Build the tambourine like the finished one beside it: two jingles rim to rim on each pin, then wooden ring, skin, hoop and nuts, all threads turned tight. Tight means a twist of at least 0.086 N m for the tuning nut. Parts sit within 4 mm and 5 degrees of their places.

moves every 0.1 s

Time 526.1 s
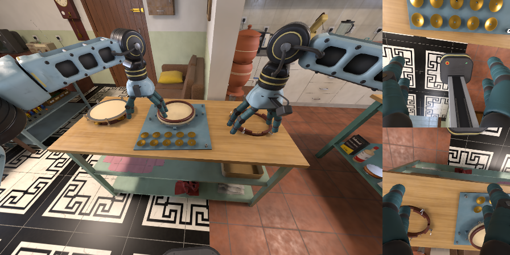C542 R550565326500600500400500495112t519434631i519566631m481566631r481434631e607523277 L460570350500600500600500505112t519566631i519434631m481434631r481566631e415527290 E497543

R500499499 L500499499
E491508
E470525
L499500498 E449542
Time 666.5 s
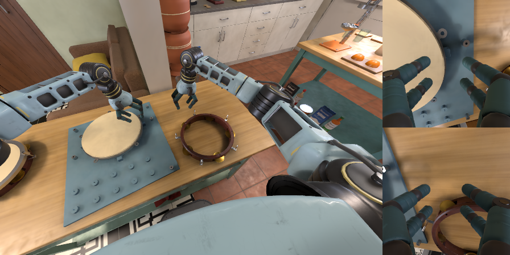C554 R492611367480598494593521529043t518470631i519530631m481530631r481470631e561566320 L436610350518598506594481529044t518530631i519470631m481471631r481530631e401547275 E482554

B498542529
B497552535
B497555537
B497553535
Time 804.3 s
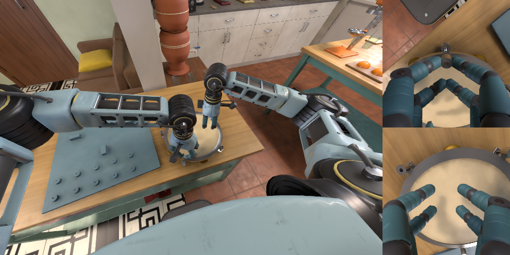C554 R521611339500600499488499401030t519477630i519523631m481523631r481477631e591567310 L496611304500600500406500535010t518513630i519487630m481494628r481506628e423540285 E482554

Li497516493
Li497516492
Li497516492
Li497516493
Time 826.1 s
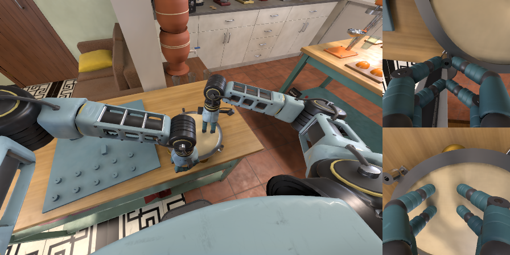C554 R522620339500600500488500401029t519477631i519522631m481524631r481477631e592570309 L496619294500600500595500531009t519513630i519488631m481494628r481505628e423541286 E482554

L489500499500572500500t500489496i500519491
Ri500500501 L489500501500572500500e489496496
Ri500501500 L489500503500572500500
L491500505500572500500t500490496m500509496r500491496
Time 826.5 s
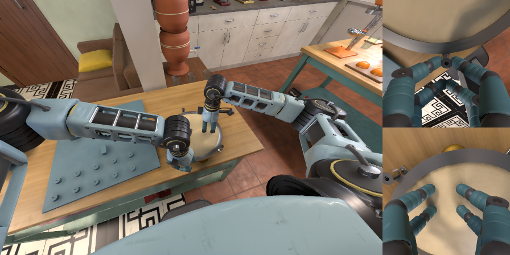C554 R522620339500600500488500401028t519477631i519521631m481524631r481477631e592570309 L492619295500600500588500453009t519513630i519488631m481494628r481505628e420541285 E482554

Ri500502500m500499500 L492500507500572500500i500518492m500508496
L494500509500572500500r500492496
Ri500501500 L496500510500572500500i501517492
L498500510500572500500i501517492
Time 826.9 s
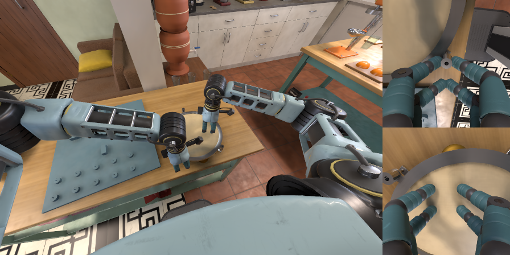C554 R522620339500600500488500401029t519477631i519523631m481524631r481477631e592570309 L490619298500600500527500404009t519513630i519488631m481494628r481505628e418541285 E482554

L500500510500572500500
Rt500499500 L502500510500572500500t500491497i501517493m500507497
L504500510500572501500
Rr500499500 L506500508500572501500i501517493e507500503
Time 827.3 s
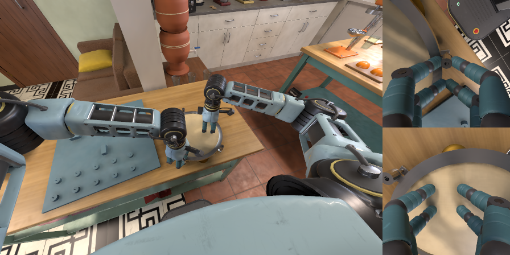C554 R522620339500600500488500401029t519477631i519523631m481524631r481477631e592570309 L490619301500600500450500413010t519513630i519488631m481494628r481505628e419542285 E482554

Rm500498500 L507500507500569500500i501517493r500493497e508499503
L506500504500550500500t499492497i501516493m500506497r500494497e508500503
L503500502500528500500i501515493
Li501515493r500495497
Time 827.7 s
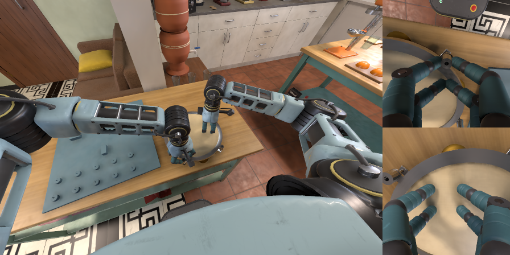C554 R522620339499600500488500401029t519477631i519523631m481524631r481477631e592570309 L492619303500600500410500456010t519513631i519488631m481493628r481505628e421543286 E482554

Li501514494m500505498
Lt500493497i501514494r500495498
Ri500501501 Li501514494
Lt500496499i501507497m500503499r500497499
L499499499500499500500t500499500i500499500m500501500r500500499
L499498499500495500500t500502500i500498500m500498500r500502500
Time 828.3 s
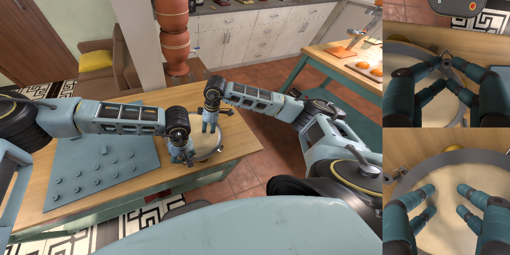C554 R522621339500600500488500401029t519477631i519523631m481523631r481477631e592570309 L492619303500600500408500461011t518514631i519487631m481493628r481506628e421543286 E482554

L498496499500488500500t500504500i500496500m500496500r500504500
Ri500502501 L496496497500475500500t500507500i500493500m500491501r500509501
L494497495500457500500m500490502r500510502
L493498493500442500500t500503500m500491502r500509502
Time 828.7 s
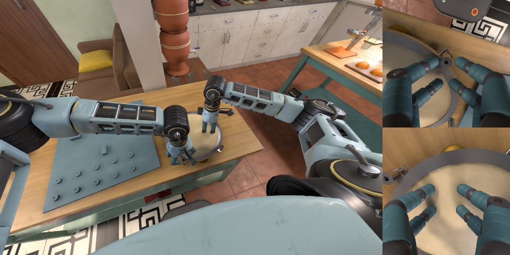C554 R522621339500600500488500401029t519477631i519523631m481523631r481477631e592570309 L492619303500600500416500445022t518519631i519482631m481488629r481512629e420542285 E482554

L493499491500433500500m500494501r500507501
Rm500498499 L495500490500430500500m500496501r500504501
L497500488500429500500r500503501e497495498
L499500488500429500500
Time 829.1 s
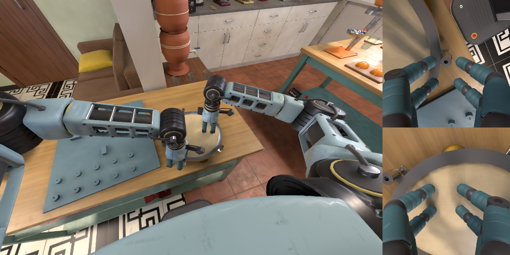C554 R522621339500600500488500401029t519477631i519523631m481522631r481477631e592570309 L490618300500600500474500403026t518521631i519479631m481480631r481520631e418541285 E482554

Rm500501500 L501500488500429500500
L504500489500428500500m500499500
Ri500503501 L506500490500428500500
L508500492500428500500
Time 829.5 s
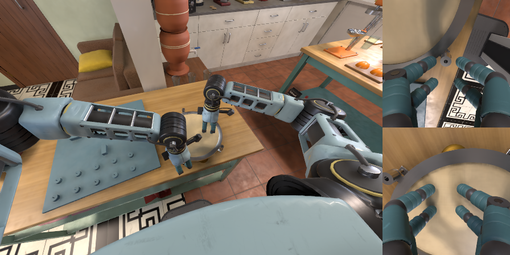C554 R522620339500600500488500401029t519477631i519523631m481522631r481477631e592570309 L491618296500600500559500420026t518521631i519479631m481479631r481521631e419540285 E482554

L509500493500429500500
L510500495500429500500e509497503
L511500497500428500500
Rt500499501 L511500499500428500500
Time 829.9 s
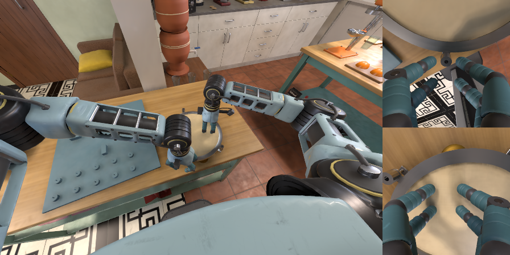C554 R522620339500600500488500401029t519477631i519523631m481523631r481477631e592570309 L494618294500600500599500487026t518521631i519479631m481479631r481521631e422540286 E482554

L511500501500428500500
Ri500503500 L510499503500429500500
L509500506500429500500
L508500508500428500500
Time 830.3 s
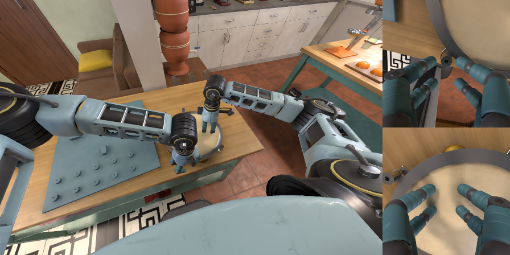C554 R522620339500600500488500401030t519478631i519524631m481523631r481477631e592570309 L497618295500600499579500562026t518521631i519479631m481479631r481521631e425540287 E482554

Rt500498500 L506500509500428500500
L504500510500428500500e506496501
L502500510500429500500
Rt500497501m500501501 L499500510500429500500
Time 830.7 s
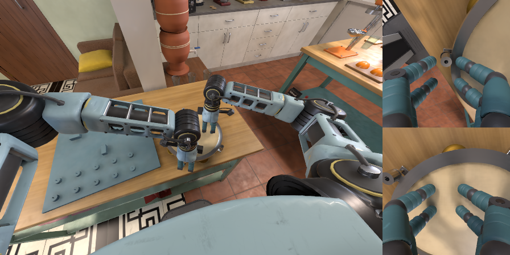C554 R522620339500600501488501401030t519477631i519524631m481523631r481477631e592570309 L499618298500600499520501598026t518521631i519479631m481479631r481521631e427539287 E482554

Ri500501501 L497499510501429500500
L495499510501429500500
L493499509500428500500
L492500507500428500500
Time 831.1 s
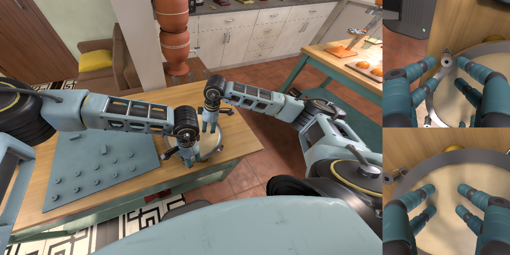C554 R522620339500600500488500401030t519477631i519523631m481522631r481477631e592570309 L498618302500600500436500577026t518521631i519479631m481479631r481521631e427538287 E482554

Ri500501501 L490500505500428500500
Rm500502501 L491500504500441500500
L494500502500462500500
hold
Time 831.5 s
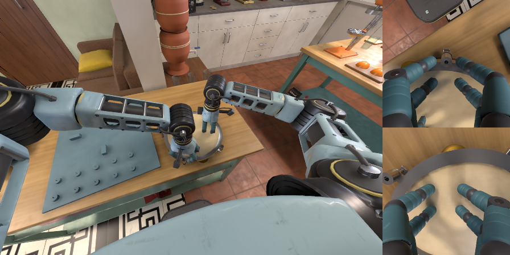C554 R522620339500600500488500401030t519477631i519523631m481522631r481477631e592570309 L495618303500600500402500519026t518521631i519479631m481479631r481521631e425536286 E482554

Rm500503501
hold
hold
Rr500501500 L500502500t500496500i500506500m500505500r500495500
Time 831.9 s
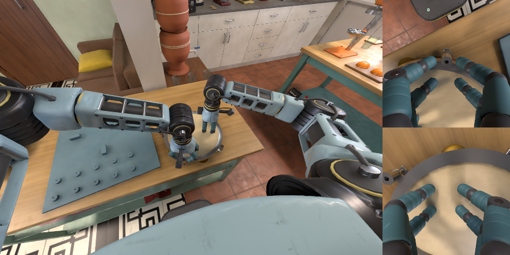C554 R522620339500600500488500401030t519477631i519523631m481522631r481477631e592570309 L495618304500600500401500513026t518521631i519479631m481479631r481521631e425536286 E482554

Rm500504500 L500504500
Lt500496500i500506500r500495500
Lt500496500i500506500m500505500r500495500
Lt500496500i500506500m500505500r500495500
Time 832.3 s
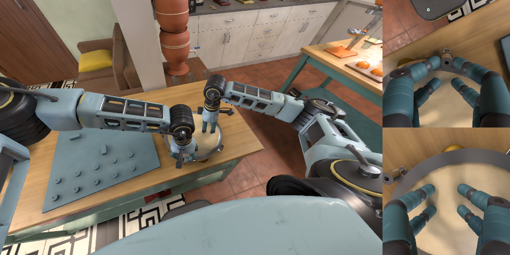C554 R522620339500600500488500401030t519477631i519523631m481525631r481477631e592570309 L495619304500600500401500513014t518516631i519485632m481485631r481515631e426537286 E482554

L499500499500501500500t500496500i500506500m500505500r500495500
Rt500498500i500501501m500500501 Lt500501500i500501499m500505500r500495500
Lm500505500r500495500
Lm500505500r500495500
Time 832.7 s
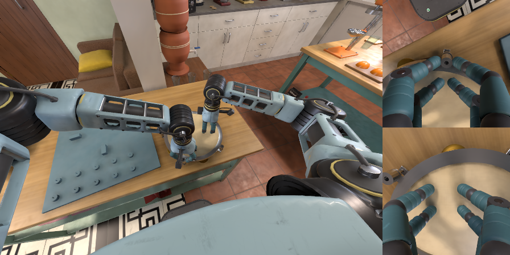C554 R522620339500600500488500401031t519476631i519523631m481525631r481477631e592570309 L495619304500600500401500514015t518516631i519485632m481491631r481509631e425537286 E482554

Rm500499500 L500500499500501500500m500505500r500495500
L500500499500503500500m500503500r500498500
L500500499500506500500t500491497i500514494m500511494r500488494
Rm500498500 L501500499500512500500t500483492i500526486m500523485r500476485
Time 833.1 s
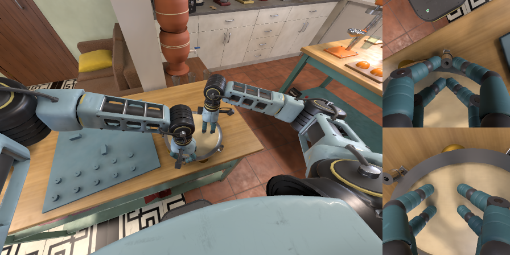C554 R522620339500600500488500401031t519476631i519523631m481525631r481477631e592570309 L495619303500600500402500518011t518514630i519487631m481494630r481506631e425537286 E482554

L503500499500521500500t500478488i500534479m500530478r500469477
Rt500500501 L505500498500536500500t500480490i500533480
Rm500497500 L507499496500550500500r500470479
Rt500501500i500501500 L508499494500560500500r500471479
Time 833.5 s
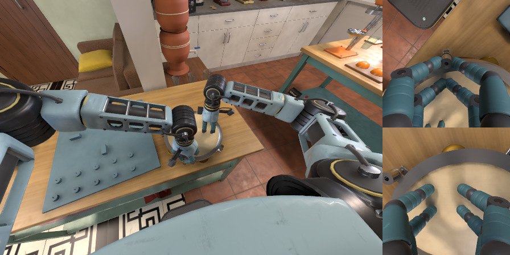C554 R522620339500600500488500401031t519476631i519523631m481524631r481477631e592570309 L497619303500600500417500556009t518512629i519488630m481495630r481505630e426538287 E482554

L507499492500564500500
L506499491500566500500
L504499490500566500500
Rt500501500 L502499489500567500500e500500500
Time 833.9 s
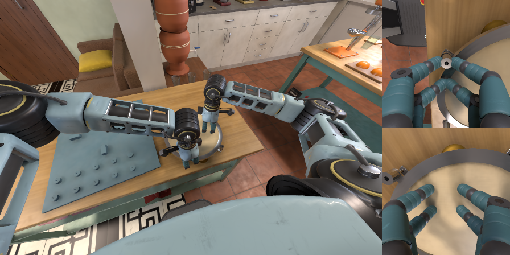C554 R522620339500600500489500401031t519476631i519523631m481523631r481477631e592570309 L499619300500600500476500597009t518513629i519488630m481495630r481505630e427539287 E482554

Rr500499500 L501499489500567500500e500499500
L499500489500567500500
Rt500502500m500498499 L497500489500567500500
L495499490500566500500
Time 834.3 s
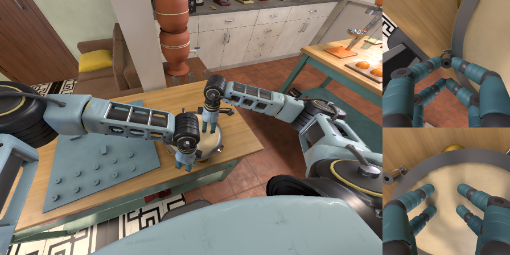C554 R522620339500600500489500401031t519476631i519523631m481523631r481477631e592570309 L498619297500600500549500587009t518513630i519488630m481495630r481505630e427540287 E482554

L493499491500566500500
L492499493500567500500
Rm500501500 L491500494500563500500
L493500496500546500500
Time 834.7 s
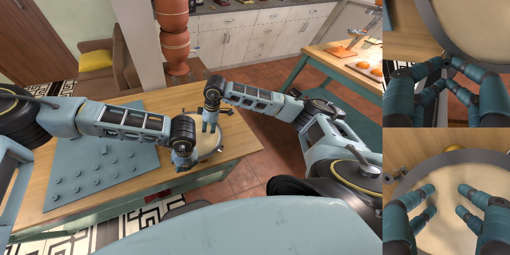C554 R522620339500600500488500401031t519477631i519524631m481522630r481477631e592570309 L496619294500600500594500533009t518513629i519488630m481495630r481505630e424540286 E482554

Ri500499500 L496499498500526500500
hold
hold
Ri500499501
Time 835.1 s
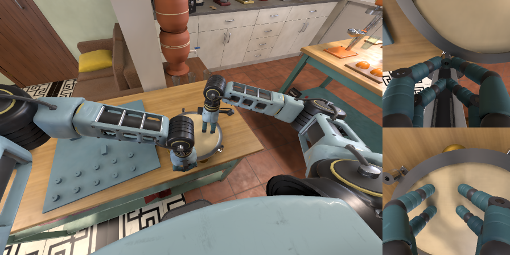C554 R522620339500600500488500401031t519477631i519524631m481523630r481477631e592570309 L495619294500600500598500519009t518513629i519488630m481495630r481505630e423540286 E482554

hold
Rt500502500 L498500499500512500500
Ri500499501 L494500499500534500500
L493500499500542500500
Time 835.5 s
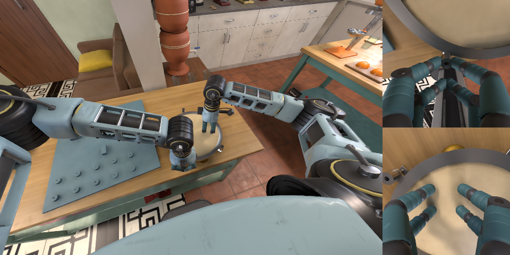C554 R522620339500600500488500401030t519477631i519523631m481523630r481477631e592570309 L494619294500600500600500499009t518513629i519488630m481495630r481505630e423540286 E482554

L495499499500532500500
L497499499500517500500
hold
Ri500499500
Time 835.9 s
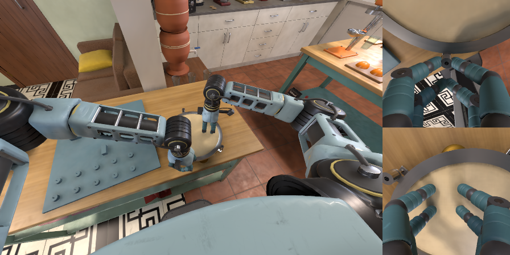C554 R522620339500600500488500401029t519478631i519523631m481523630r481477631e592570309 L493619294500600500598500478009t518513629i519488630m481495630r481505630e421541286 E482554

hold
Rt499500500 L499500499500504500500
L497500501500522500500
Ri500498500 L494500502500541500500
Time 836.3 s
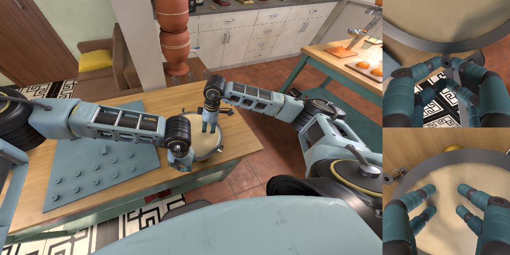C554 R522620339500600500488500401029t518478631i519523631m481523630r481477631e592570309 L493619294499600500594500466009t518513629i519488630m481495630r481505630e421541286 E482554

Rt500499500 L494500502500539500500
hold
hold
Rr500500501
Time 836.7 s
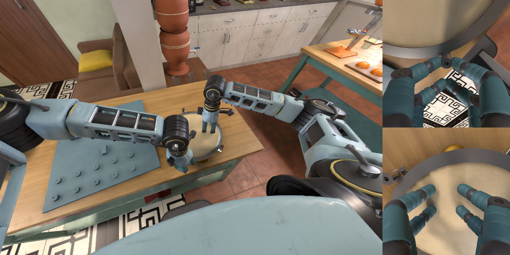C554 R522621339500600500488500401029t518478631i519523631m481523630r481477631e592570309 L491619295499600500581500441009t518513629i519488630m481495630r481505630e420541285 E482554

hold
hold
Rt501499501 L497499502500523500500e498497499
L495500504500542500500
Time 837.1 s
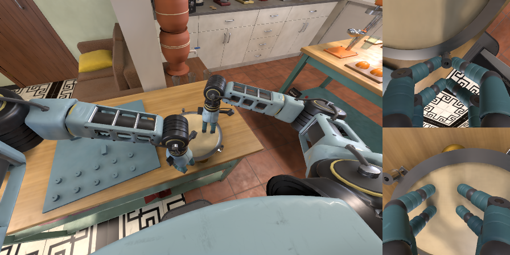C554 R522620339500600500488500401029t518477631i519523631m481523630r481477631e592570309 L491619295499600500574500432009t518513629i519488630m481495630r481505630e420541285 E482554

L495500504500541500500
Rt501498500
L498500501500511500500
Rt500498500 Li500533479m500528480
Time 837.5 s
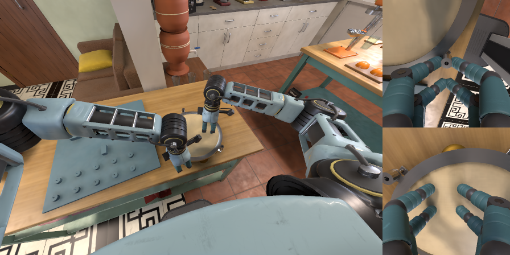C554 R522620339500600500488500401030t519477631i519523631m481523630r481477631e592570309 L490619296499600500551500414009t519513629i519488630m481495630r481505630e419540285 E482554

hold
hold
hold
hold
Ri500499501 L499500503500523500500
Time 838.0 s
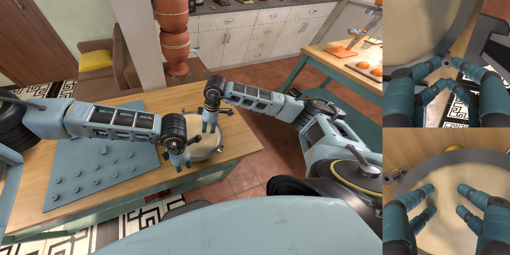C554 R522620339500600500488500401031t519476631i519523631m481523630r481477631e592570309 L490619297499600500550500413008t519513629i519488630m481495630r481505630e419540285 E482554

L498500506500542500500
Rt499500500 L498500506500541499500
Rt500501500
Rt500501500 L499500501
